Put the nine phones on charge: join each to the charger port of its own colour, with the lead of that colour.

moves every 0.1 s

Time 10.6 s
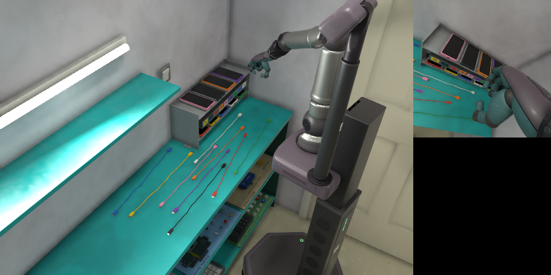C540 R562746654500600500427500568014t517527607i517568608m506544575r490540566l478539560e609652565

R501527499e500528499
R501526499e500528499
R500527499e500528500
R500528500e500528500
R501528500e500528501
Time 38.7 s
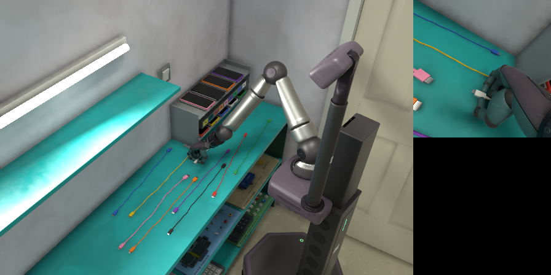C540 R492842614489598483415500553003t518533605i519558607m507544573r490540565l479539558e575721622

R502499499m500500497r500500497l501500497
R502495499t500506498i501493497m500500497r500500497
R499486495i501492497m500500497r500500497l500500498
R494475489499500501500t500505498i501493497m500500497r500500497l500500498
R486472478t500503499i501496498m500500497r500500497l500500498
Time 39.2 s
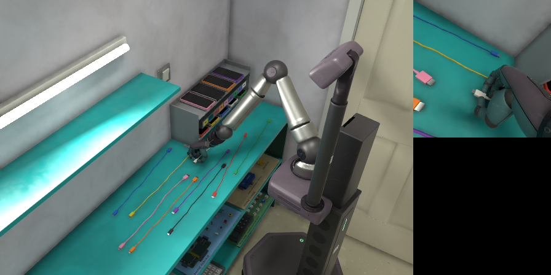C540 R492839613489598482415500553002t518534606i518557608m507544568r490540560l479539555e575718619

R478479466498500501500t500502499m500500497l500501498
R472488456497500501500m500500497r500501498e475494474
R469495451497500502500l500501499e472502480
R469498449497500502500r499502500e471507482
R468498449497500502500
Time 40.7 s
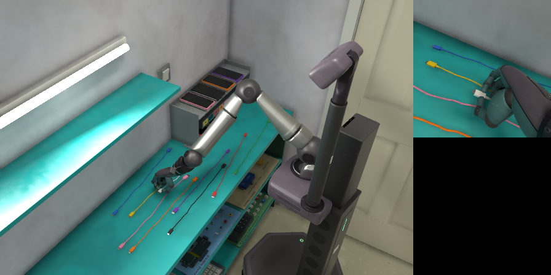C540 R453833556481594471415500553002t518534606i519557608m507544564r490542558l478541552e544725591

R469498450497500502500
R468498449497500503500
R468498449497500503500
R468498449497500503500
R469498450497500502500
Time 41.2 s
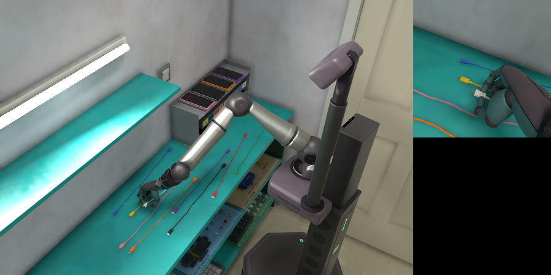C540 R440832536479592467416500554002t518534606i519557608m507544564r490542558l478541552e535734581

R469499450497500502500
R471504454497500502500
R475512460497500502500
R482519471m500500501
R490524482
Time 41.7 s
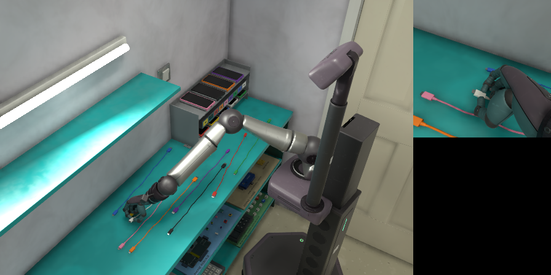C540 R428835518477590464416500554002t518534606i519557608m507544564r490542558l478541552e527746570

R496522491
hold
hold
hold
hold
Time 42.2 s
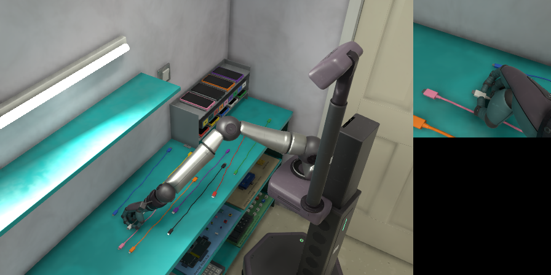C540 R426841516477590463416500554002t518534606i519557608m507544565r490542558l478541552e526751567

Rt500501500i500498499
Rt499500500i500499500
Rt500498500i500502500
Rt500495501i500504500
Rt500491500i499510499m500500502r500500502l500500502
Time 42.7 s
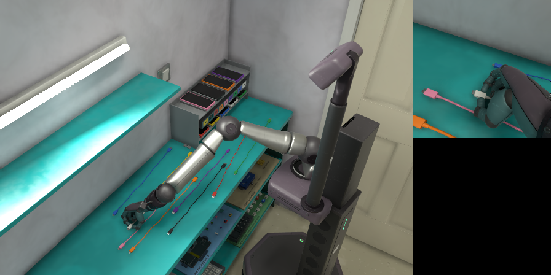C540 R426841516477590463416500554005t518532606i519560608m507544565r490542558l478541552e526751567

Rt500491500m500499505r500499505l501498503
Rt499493500i499505500m500500506l501497503
R501500500t499497500m500500506r500499504l501498503
R501495500r500499503
R501487500t499501500r500500502
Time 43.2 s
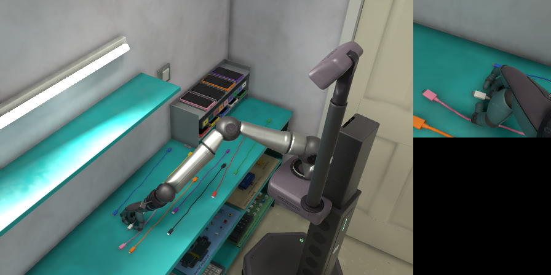C540 R426841516477590463416500554018t517523606i517568608m507544573r490540564l479538557e526751567

R501473500t499500500i500499500m499500501r500500502l500501503
R501458500t500503499i501496498m499500500r501500500l500501501
R502457501t501503500i499500500m500500501r500500501l500501502
R502469500t500503500i500498500m501500500r500500499l500501500
Ri499502501m500500501r500500501l500500501
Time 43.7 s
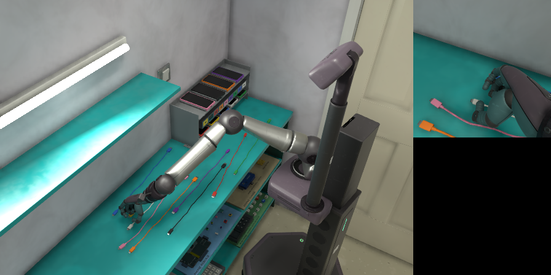C540 R426828516476590463416500554014t517526606i517566607m506543574r490540566l479539559e528744569

Ri500501500
hold
hold
R515498516500508500500
R530498531500515500500
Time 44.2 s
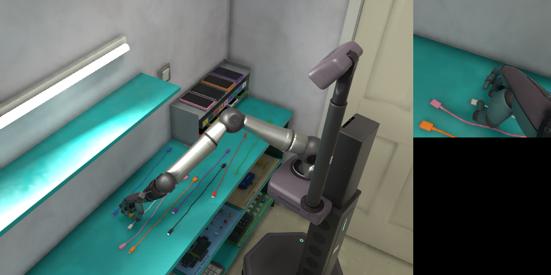C540 R428828518476590464417500556014t517527606i517567608m506543574r490540566l479539560e528743569

R542498544500522501500
R547498549500524501500
R548498550500525500500
R548498550500525500500
R548498550500525500500
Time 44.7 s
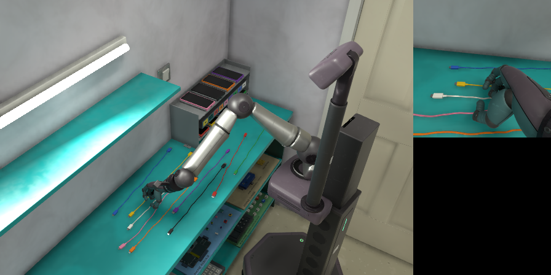C540 R446827537464590474440500580014t517527606i517567608m506543574r490540566l479539560e536728573

R548498550500526500500
R548498550500526499500
R548498550500526499500
R547498550500525499500
R547498550500525500500
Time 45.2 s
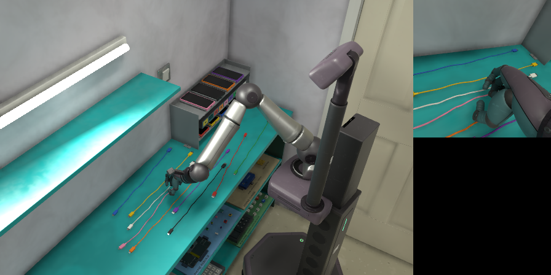C540 R464826557458590487471500596014t517527606i517567608m506543574r490540566l479539560e544719577

R547498550500525500500
R548498549500525500500
R547498549501525499500
R548499549500525499500
R547499550500525499500
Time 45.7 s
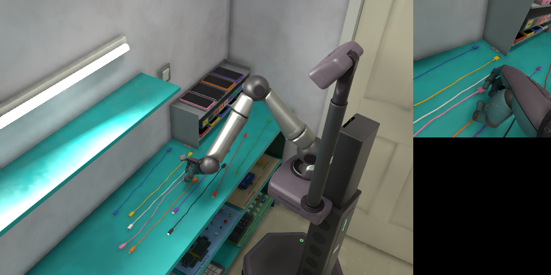C540 R483826577456590502505500600014t517527606i517567608m506543574r490540566l479539560e550713581

R547498550500525500500
R547498550500525500500
R547498549500525500500
R547498549500525499500
R546498549500525499500
